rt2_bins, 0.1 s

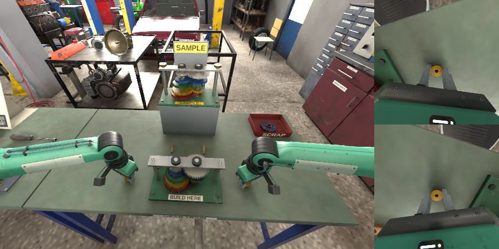R 412 -249 17, 0 0 -100, -35 94 -1, 28. L 450 228 16, 0 0 -100, 49 87 0, 28. Base. Camera 138 -3 602, 73 -2 -68, -3 -100 0

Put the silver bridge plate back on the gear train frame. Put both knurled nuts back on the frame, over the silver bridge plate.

0 128 128 133 128 128 134 212 128 128 132 128 128 135 255 128 128 128
